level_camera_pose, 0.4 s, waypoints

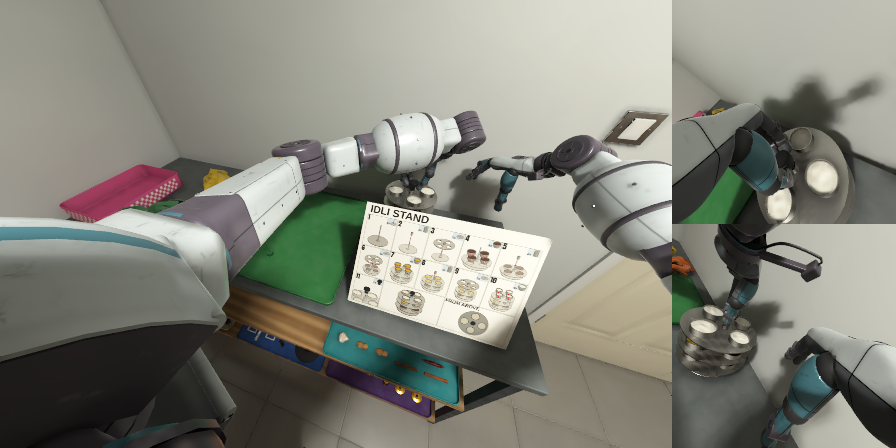R 501 436 626, -6 98 21, -27 -21 94, 119, tips 21 -14 152, 30 130 154, 6 130 154. L 286 456 701, 0 100 0, 62 0 -79, 26, tips 21 -34 153, 34 -80 154, 9 -80 154. Base. Head 42 43. Camera 630, 0 69 73, 100 0 0
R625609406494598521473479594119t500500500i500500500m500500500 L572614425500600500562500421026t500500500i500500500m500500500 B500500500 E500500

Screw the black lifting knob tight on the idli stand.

L571614426500600500504500400011t501488497i499505499m500503499
